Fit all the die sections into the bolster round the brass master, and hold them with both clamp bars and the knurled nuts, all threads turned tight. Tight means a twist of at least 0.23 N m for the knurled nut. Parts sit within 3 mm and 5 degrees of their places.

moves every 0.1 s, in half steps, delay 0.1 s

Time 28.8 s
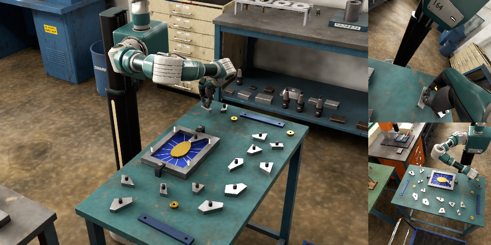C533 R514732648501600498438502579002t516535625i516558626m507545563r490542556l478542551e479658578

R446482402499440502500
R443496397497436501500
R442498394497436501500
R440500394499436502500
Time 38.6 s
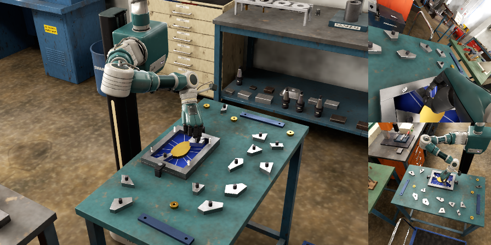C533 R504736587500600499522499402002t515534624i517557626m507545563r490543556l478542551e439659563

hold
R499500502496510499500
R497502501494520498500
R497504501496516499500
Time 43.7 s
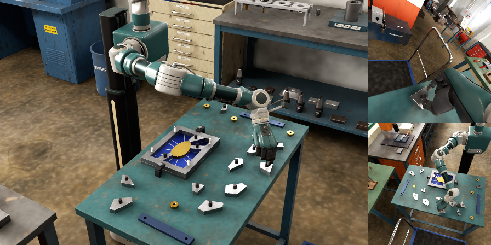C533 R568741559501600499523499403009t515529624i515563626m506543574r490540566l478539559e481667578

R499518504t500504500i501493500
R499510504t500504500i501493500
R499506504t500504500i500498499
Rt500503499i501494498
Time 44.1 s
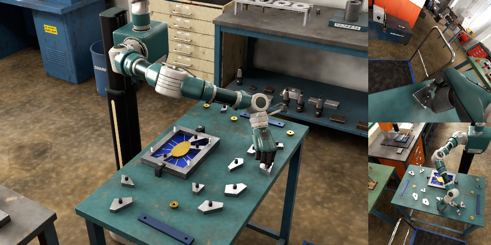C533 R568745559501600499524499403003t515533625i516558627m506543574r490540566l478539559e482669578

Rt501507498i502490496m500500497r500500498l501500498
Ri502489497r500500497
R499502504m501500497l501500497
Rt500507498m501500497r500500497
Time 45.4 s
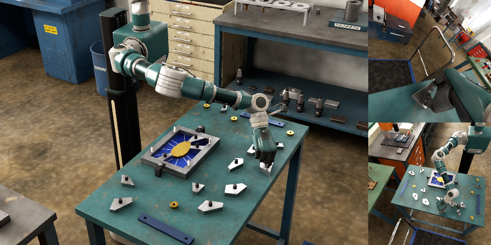C533 R569744559501600499524499403002t515533625i517556626m506544564r490542557l478541552e482669578

R489428507t501512496m500501499r500501499l500501499e487462495
R459428515500502500500e461462479
R424440524500506500500e437460467
R395462532500508500500
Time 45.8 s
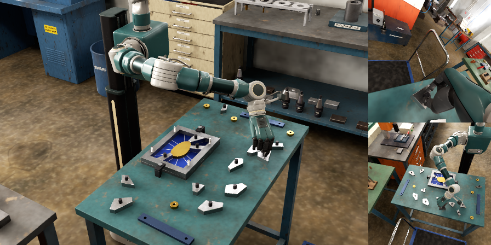C533 R563732561501600499523499403002t515533624i517556626m506545563r490542556l478542551e477661576

R383482537500510500500
R378498539499510502500
R378500539499510502500
R375498540499510502500
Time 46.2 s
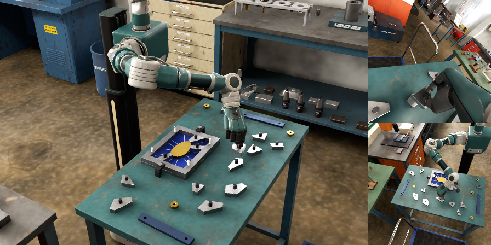C533 R539728568502600498517498401002t515533624i517556626m506545563r490543556l478542551e460656569

R376498538501510503500e414500478
R378498539502510501500e414500484
R385500537502510501500
R399506534499508502500
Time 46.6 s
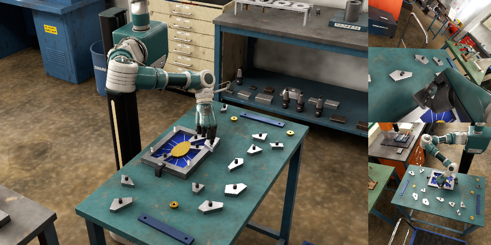C533 R514728575502600499510499401002t515533624i517556626m506545563r490543556l478542551e442656564

R418516526499506502500
R452528517501504503500
R478534507
R494524504
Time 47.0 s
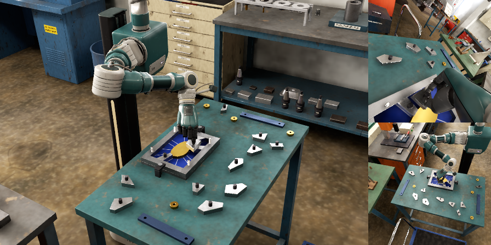C533 R500734579501600499506499400002t515533624i517556626m506545563r490543556l478542551e432660562

Rt502512496i501488496
hold
hold
hold
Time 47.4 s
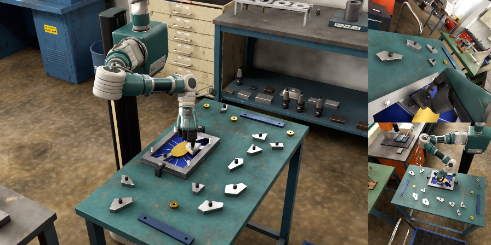C533 R500735579501600499506499400002t515534624i516556626m506545563r490543556l478542551e432661562

hold
R502502501496502499500
R502506501492502497500
R501508503
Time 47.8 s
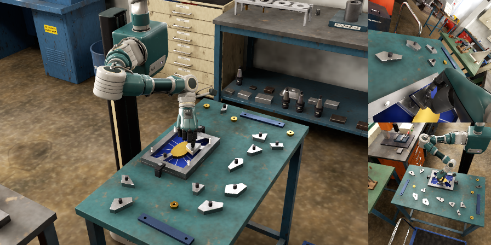C533 R500736579502600498505498400002t515534624i516556626m506545563r490543556l478542551e432661562

R499506502496500499500
R499506502
R499506502
R501504503
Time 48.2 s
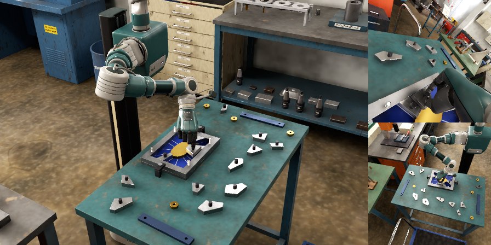C533 R500738579502600496505496400002t515534624i516556626m506545563r490543556l478542551e434662562

R503502503
R503502503
R501504503
R499506502
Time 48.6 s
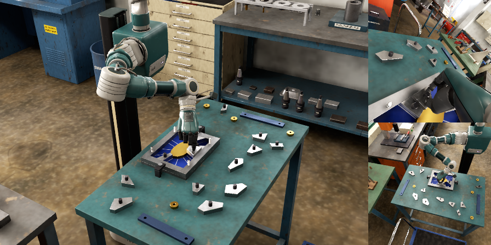C533 R501739579502600496505496400002t515534624i516556626m506545563r490543556l478542551e435662562

R499510504
R501512504
R501512504
hold
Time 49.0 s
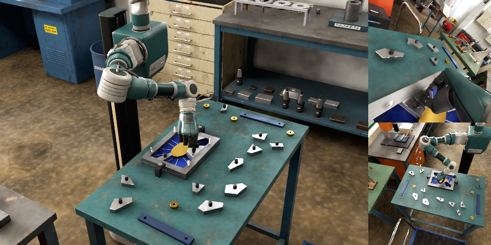C533 R501741579502600496505496400002t515534624i516556626m506545563r490543556l478542551e436663562

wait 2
Rt502509498i502491497
R499496502t501503499i501497499
R499486502t500499500i500501500
R502474505t500499500i499501500
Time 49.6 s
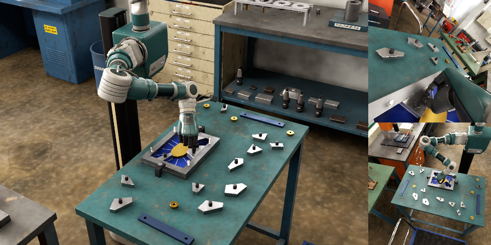C533 R501741579502600496505496400004t515532624i516557626m506545563r490543556l478542551e436663562

R512458508500494500500t500499500i499502500
R526452516499488502500t500498500i500503500
R558464527499474502500t500493500i499510499m500498503r500499502l500498503
R588484540501462503500t500493500m500499504r500498506l500499503
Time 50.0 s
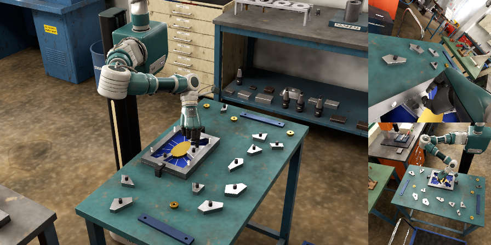C533 R505734581502600496511495401007t515531624i516559626m507545563r490542556l478542551e436660562

R606496547501454503500t500496500m500500506r500500505l501498506
R611498551501450503500t500499500m500500504r500499503l501500504
R615498552502448501500t500501500m500498505r500500502l500500503
R615498552502448501500m500499504r500500502l500500502
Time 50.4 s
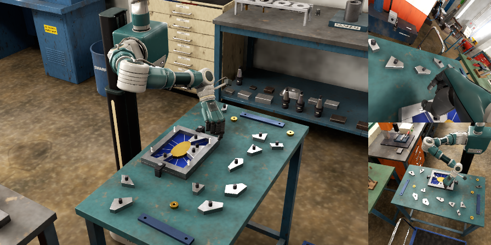C533 R526733590501600497543497410016t515525624i515568625m507544569r490541562l478540557e451657565

R615500552503450499500m500499503r500500502
R615500552501450498500m500500502r500500502e566500528
R614500549501450498500m500501502r500500502l501500501e565500532
R610500548503450499500r500500502
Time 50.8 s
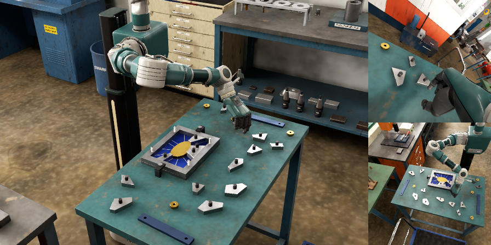C533 R553733602500600498575498434014t515526624i515568625m507543573r490541565l478540558e470656573

R593514542503458499500l500499501
R571526532501468498500r500499501l500499501
R542536519501480498500
R520536509501490498500
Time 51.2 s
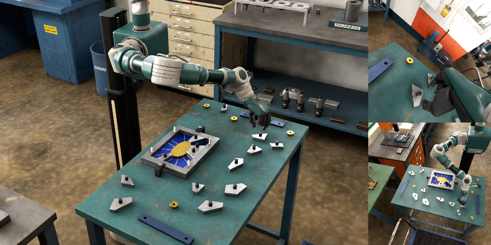C533 R568736608500600499588499452015t515526624i515568625m507543574r490540566l479539560e478659577

R503526503
hold
hold
hold
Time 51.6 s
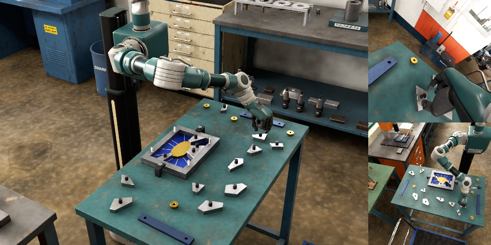C533 R569741609501600499589499454015t515526624i515568625m507543574r490540566l479539560e480662578

hold
R499510502500498500500t500505500i500495500
R499520502499494502500
R500522500t500505500i501495500
R501518503t500504500i501495500
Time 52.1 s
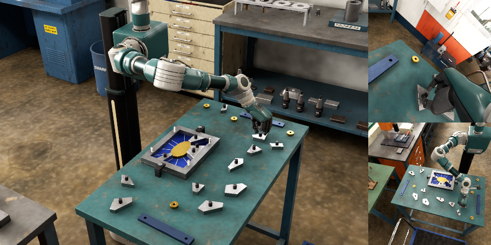C533 R569743609500600499590500457008t515530624i515564625m507543574r490540566l479539560e480664578

R499512502t500504500i501495500
R499506502t500499500i500495500
R499502502i500495500
Ri500495500
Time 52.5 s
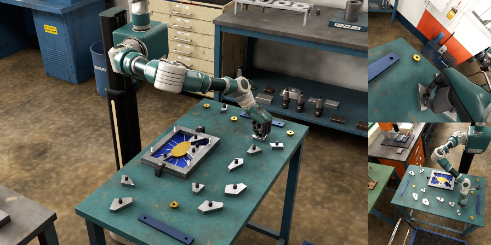C533 R569745609500600499590500457005t515531625i516558626m507544574r490540566l479539560e481665578

Ri501494500
Rt500502500i500496500
R497502503500500500500t500507499i501494498m500500499r500500499l500500499
Rt501509498i502493497m500500497r500500497l501500497
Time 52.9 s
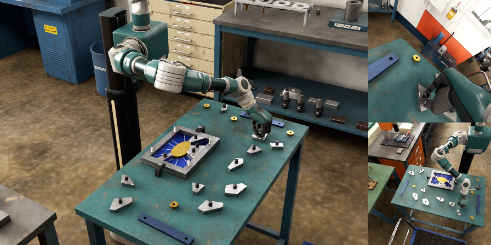C533 R570745609500600499590499457004t515530625i516555627m507544574r490540566l479539560e481665578

hold
Rt501510498i502490497m500500497r500500497l501501497
Rt500511497i501488496m500500497r500500497l501500497
Rt500512497i501487496m500500497r500500497l500500498
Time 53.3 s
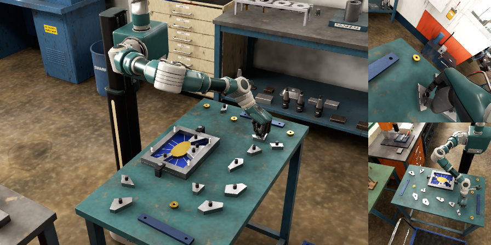C533 R569745609501600499590499457002t515532625i517555626m507544571r490540563l479539556e481665578

R499500504t501512497m500500497r500500497l500500498
R499490504m500500497r500500497l500500498
R499474504i502487495m500500497l500501498
R499448504500502500500t501510497i502488496m500500497r500501498l500501498
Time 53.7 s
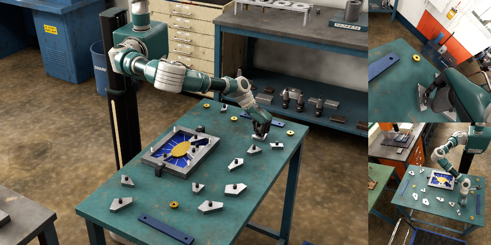C533 R569744609500600499590500457002t515533625i516555626m507544567r490540559l479539553e481665578

R494430504500508500500t501512497m500500497
R483428505500528500500t501513496i502487495m500501498r500501499l500501499
R471438504500552500500
R460462505500572500500m500501499r499501499l500501499e521470525
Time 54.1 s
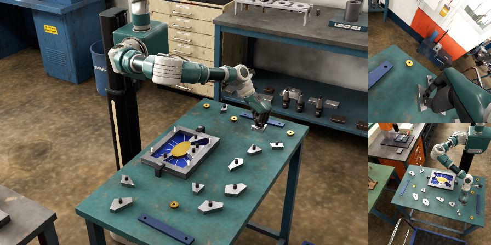C533 R566730609501600500580499440002t515533625i516555626m507545563r490541557l478541552e479657579

R456484503500584500500e530480530
R454498505499588502500
R453500502499590502500r500502499
R451500501499590502500
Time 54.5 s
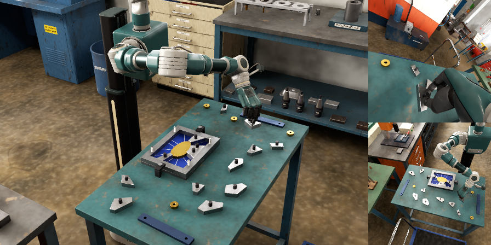C533 R558729609501600500540499408002t515533625i516555626m507545563r490542557l478542551e483654583

R450498503499590502500
R452498504499590502500e525504524
R454498505499590502500e523486530
R454498505499590502500e519476530
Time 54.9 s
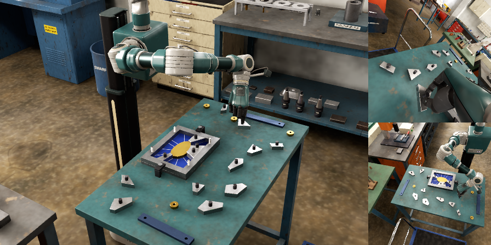C533 R548729608501600500470500405002t515533625i516555626m507545563r490543556l478542551e490654589

R452498504499590502500e511488517
R453498502499590502500e501506498
R453498500501590503500e495498496
R453498502502590501500e489494490
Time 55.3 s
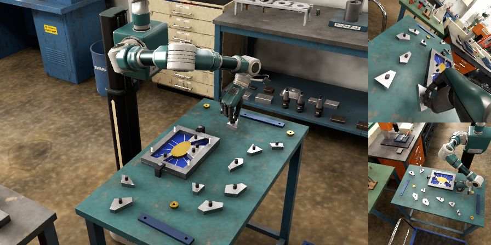C533 R539729608501600499425500434002t515533625i516555626m507545563r490543556l478542551e490653591

R453498502500590500500e478500477
R453498502500590500500e470508466
R453500500501590503500e459508460
R453498500502588501500e447512451
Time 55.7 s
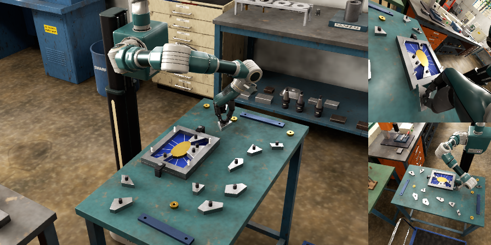C533 R530729608501600499400501492002t515533625i516555626m507545563r490543556l478542551e486652586

R453498502502588501500e437516445
R451498501502590501500
R453498502502590501500
R453496500500588500500
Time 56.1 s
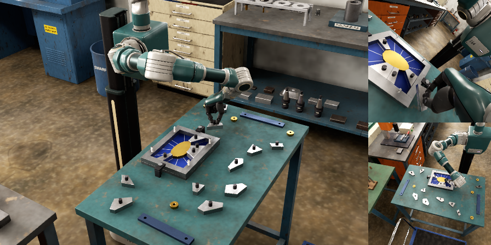C533 R520729608501600499415501552002t515533625i516555626m507545563r490543556l478542551e473654576

R453496502500588500500
R453498502502588501500
R453498502502588501500e380526461
R453498500502588501500t502513496i502488496e369534468
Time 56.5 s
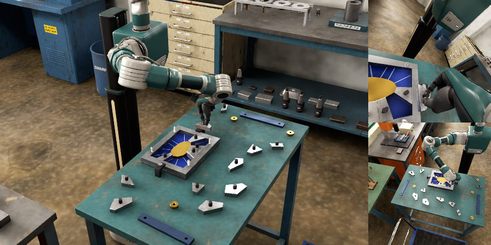C533 R509729608501600499469501595002t515533625i516555626m507545563r490543556l478542551e446656564

R451498500500588500500e363540479
R453498500500588500500e361542491
R454498503500584500500e366550501
R461506503500572500500e387552508
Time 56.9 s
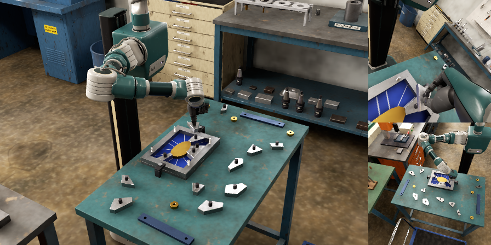C533 R500729607501600499530501595002t515533625i516556626m507545563r490543556l478542551e419665562

R470516502500558500500
R482528502500536500500
R493534502
R499524502
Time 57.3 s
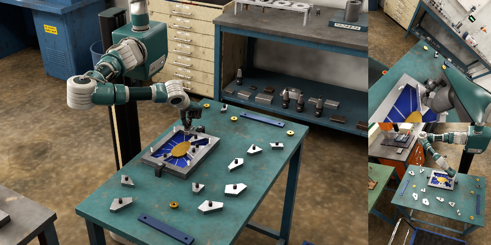C533 R496734607501600499555500583002t515533625i516556626m507545563r490543556l478542551e407671564

R499508502
R499498504500500500500
hold
hold
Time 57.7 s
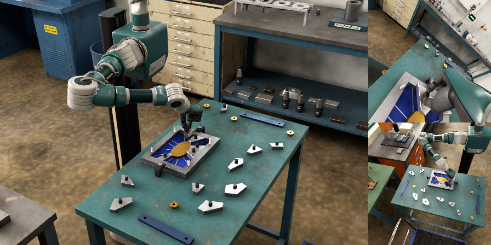C533 R496735608501600499555500583002t515533625i516556626m507545563r490543556l478542551e408671563

hold
R498502499500502500500
R496506499503504499500
R496508499
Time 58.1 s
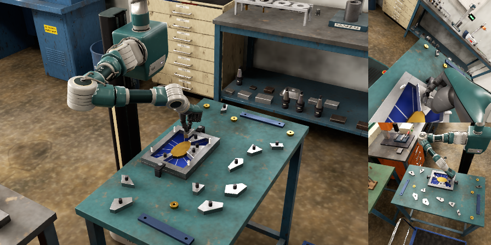C533 R496736607501600500556500583002t515533625i516556626m507545563r490543556l478542551e408671563

R497506501
R499506504
R501506504
R502504505
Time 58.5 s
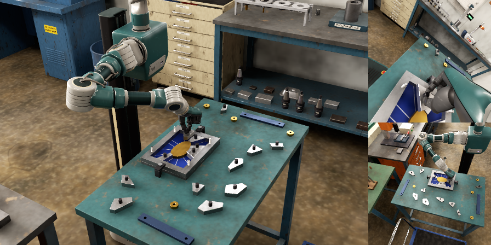C533 R495738607501600501556498583002t515533625i516556626m507545563r490543556l478542551e407672564

R502502505
R502504505
R501506504
R499508502
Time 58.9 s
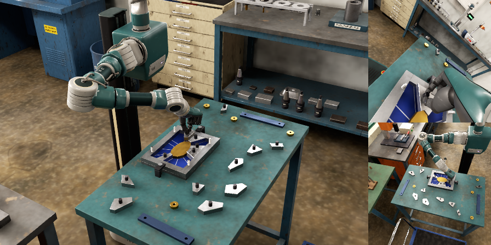C533 R496739608502600501556498583002t515533625i516556626m507545563r490543556l478542551e408672563

R499510502
R500512500
R499510502
R499506502
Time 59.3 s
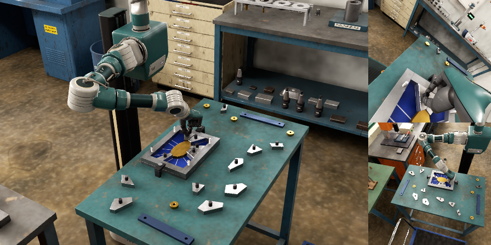C533 R496742607501600501556498583002t515534624i516556626m507545563r490543556l478542551e408672563

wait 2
Rt501508498i501490497
R499496502t500503499i500497499
R499486502t500499500i500501500
R501474504t500499500i500501500
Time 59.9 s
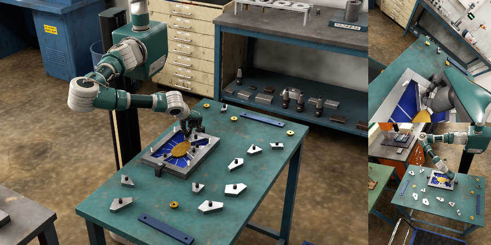C533 R496742607502600501556498583003t515533625i516557627m507545563r490543556l478542551e408672563

R506458513500498500500t500498500i500502500
R516452527500492500500t500497500i500502500
R534464555497484501500t500493500i499509499m500499505r500498504l500499504
R552482580497476501500t500493500i499510499m500499504r500499503l500499503
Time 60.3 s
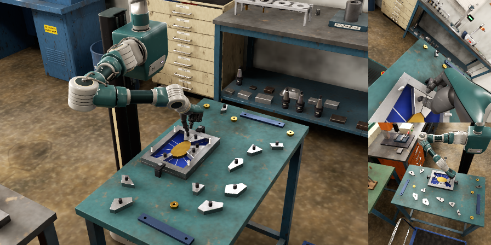C533 R497735609502600501555498584006t515531625i516558627m507545563r490543556l478542551e410671563

R565494598499472502500t500496500i499508499m499499507r500498506l501498506
R569498603500470500500t500500499m499500504r500500504l500500503
R568498605501468498500t500501500m500501504r500500504l500500503
R568500607501468498500m500500502r500500502l500500502
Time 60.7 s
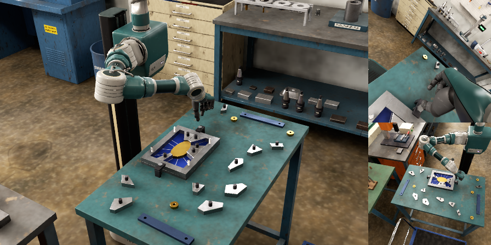C533 R509733627500600500538500593015t515525624i515568625m506544570r490541562l478540557e436663562

R568500607500468500500i500499500m500500502r500500502
R568500605500468500500m500500502
R567500603500470500500m500500502r500500502l501500501
R562502599500472500500m500500502r500499501
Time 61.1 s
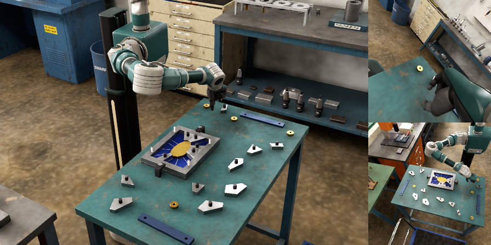C533 R525733651500600499513501599015t515526625i515568625m506544572r490541565l478540559e473662573

R552514585501476498500r500499501
R540530565501480498500l500499501
R523540538500488500500
R510536519
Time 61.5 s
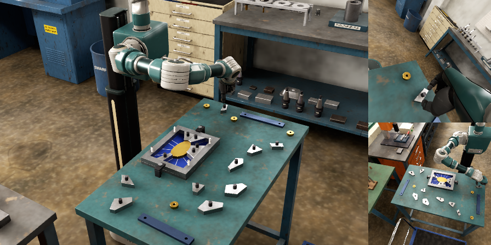C533 R535736666500600499498501600015t515526625i515568625m506544574r490540566l479539559e486666583

R502522505
R499510502499500497500
hold
hold
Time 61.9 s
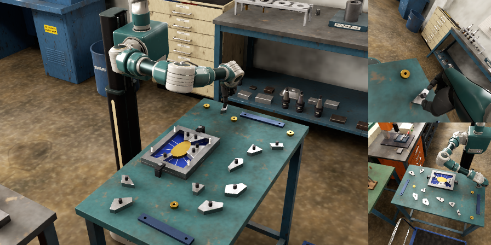C533 R536741668500600499496501600015t515526625i515568625m506544574r490540566l479539560e489669585

hold
R499508504502498501500t500506500i500495500
R499516504502496501500
R499522504t500506500i500495500
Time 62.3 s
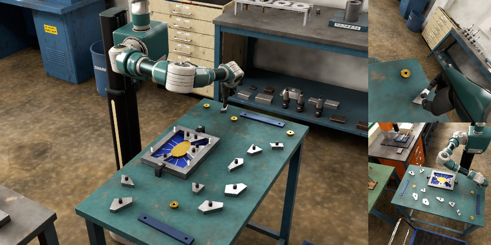C533 R536742668500600500494500600011t515529625i515565626m506544574r490540566l479539560e489669585

R499518504t500505500i501494500
R499512504t500505500i501495500
R499506502t500505500i501494500
Rt500501500i500497500
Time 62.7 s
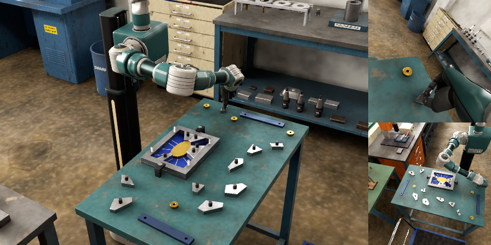C533 R536745668500600500494500600003t515534625i516559626m506544574r490540566l479539560e490672585

Rt500505498i500495498m500500499r500500499l500501499
Rt501508497i501492497m500500497r500500497l501500497
Rl501500497
Rt501509498i502492498m500500497r500500497l501500497
Rm500500497r500500497l501500497
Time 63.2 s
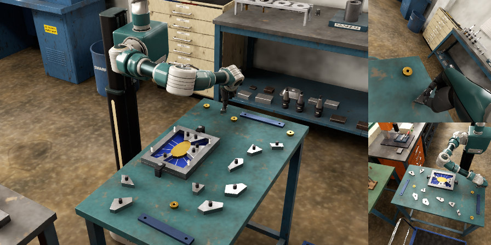C533 R536746668500600500494500600001t515535624i516558626m506544571r490540563l479539557e490672585

Rm500500497r500500497
R499502504m500500497r500500497l500500498
Rt501510497i501490497m500500497l500501498
Rt501511496i501489496m500500497r500501498
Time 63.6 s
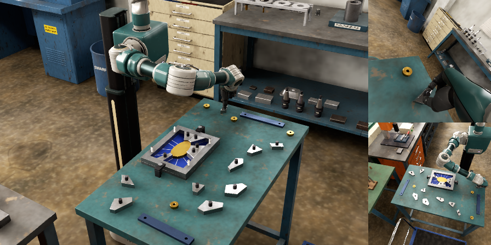C533 R536746668500600500494500600001t515535625i517558626m506544567r490540559l479539554e490672585

R499500504m500500497r500501498l500501498
R499488504m500500497
R499474502m500501498r499501498l500501499
R499450502
